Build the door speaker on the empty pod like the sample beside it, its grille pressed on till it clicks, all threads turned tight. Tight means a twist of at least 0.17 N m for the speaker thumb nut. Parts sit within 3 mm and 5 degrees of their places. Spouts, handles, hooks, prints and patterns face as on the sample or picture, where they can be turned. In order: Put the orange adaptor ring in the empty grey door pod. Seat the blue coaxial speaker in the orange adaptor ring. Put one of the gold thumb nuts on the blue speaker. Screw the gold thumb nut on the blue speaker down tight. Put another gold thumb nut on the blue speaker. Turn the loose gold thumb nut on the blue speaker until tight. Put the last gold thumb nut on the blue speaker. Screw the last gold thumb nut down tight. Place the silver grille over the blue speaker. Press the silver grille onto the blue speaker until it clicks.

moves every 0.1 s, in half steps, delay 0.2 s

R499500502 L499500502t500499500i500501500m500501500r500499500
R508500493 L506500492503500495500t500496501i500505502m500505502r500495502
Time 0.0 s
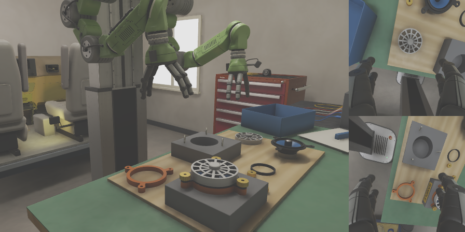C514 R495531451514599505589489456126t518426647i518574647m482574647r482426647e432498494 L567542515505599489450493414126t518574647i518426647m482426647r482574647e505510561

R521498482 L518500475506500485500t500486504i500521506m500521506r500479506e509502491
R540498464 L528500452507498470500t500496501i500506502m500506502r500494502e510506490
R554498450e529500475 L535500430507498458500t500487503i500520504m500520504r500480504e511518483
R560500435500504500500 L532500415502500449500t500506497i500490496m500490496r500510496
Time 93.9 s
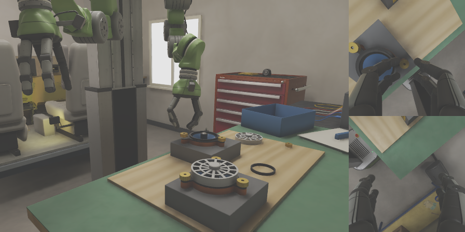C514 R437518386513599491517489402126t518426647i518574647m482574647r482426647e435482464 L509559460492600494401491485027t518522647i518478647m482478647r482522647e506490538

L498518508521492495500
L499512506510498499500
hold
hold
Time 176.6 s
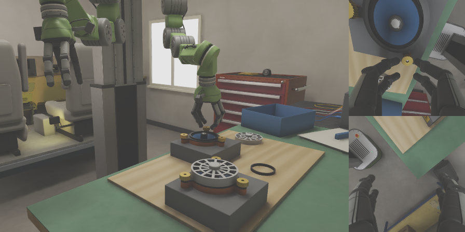C514 R433518417513599491516489402126t518426647i518574647m482574647r482426647e431483495 L532564485505598517405500530028t518522647i518478647m482478646r482522646e511492549

L485498499500378500500
L487498500500386500500
L491498500500426500500
L497498501500468500500
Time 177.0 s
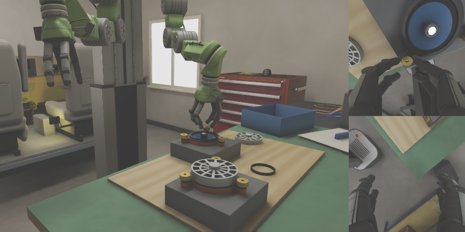C514 R433518417513599491516489402126t518426647i518574647m482574647r482426647e431483495 L529563484491598515415500448028t518522647i518478647m482478646r482522646e513487548

hold
hold
L500504504t500497500i500503500m500502500r500498500
L500508504497502501500t500495500i500506500m500504500r500496500
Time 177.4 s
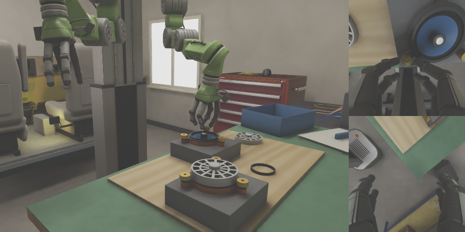C514 R433518417513599491516489402126t518426647i518574647m482574647r482426647e431483495 L529563484489598514423500436028t518522647i518478647m482478646r482522646e513487548

Lt500495500m500504500r500496500
Lt500495500i500506500m500504500r500496500
L501498503500500500500t500500499i500501499m500504500r500496500
Lt500497498i500505498m500502499r500498499
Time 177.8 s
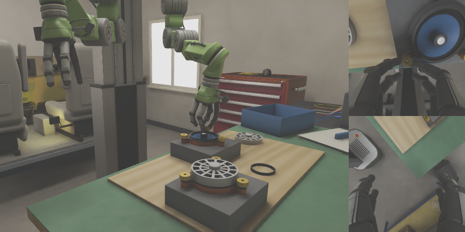C514 R433518417513599491516489402126t518426647i518574647m482574647r482426647e431483495 L529564484489599513423499437021t518518647i518481647m482482646r482519646e513487549

L501498503500510500500t500492497i500511496m500508497r500492497
L503498504500526500500t500487496i500516494m500513495r500487495
L506498506500562500500t500487496i500518494m500513495r500487495
L511498508500596500500t500487495i500518493
